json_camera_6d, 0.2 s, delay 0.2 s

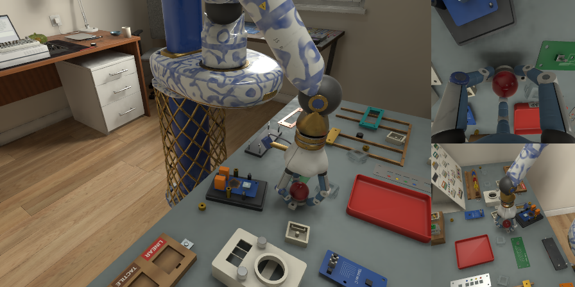R 191 120 625, 2 82 57, 91 -25 33, 41, tips 0 -26 147, 26 16 147, -25 15 147. Base. Camera 480, -2 -83 -56
{"arm": {"position": [0.191, 0.120, 0.625], "rotation": [-0.416, -0.514, 0.751, 0.909, -0.251, 0.332], "gripper": 0.041, "thumb": [0.000, -0.026, 0.147], "index": [0.026, 0.016, 0.147], "middle": [-0.025, 0.015, 0.147]}, "base": [0.000, 0.000, 0.000]}

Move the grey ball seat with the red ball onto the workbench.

{"arm": {"position": [0.191, 0.130, 0.632], "rotation": [-0.416, -0.511, 0.752, 0.909, -0.252, 0.332], "gripper": 0.026, "thumb": [0.000, -0.019, 0.144], "index": [0.017, 0.011, 0.144], "middle": [-0.016, 0.009, 0.144]}, "base": [0.000, 0.000, 0.000]}
